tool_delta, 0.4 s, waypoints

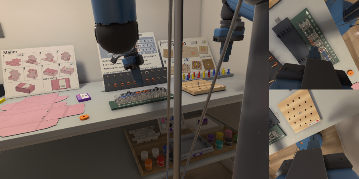R 375 87 650, 0 99 14, 100 0 -2, 2. L 10 166 667, 23 97 -9, -46 3 -89, 1. Base. Camera 250, -2 28 96, 100 8 0

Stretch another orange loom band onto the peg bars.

R500500500500500500504 L498510498525504450504 B500500500
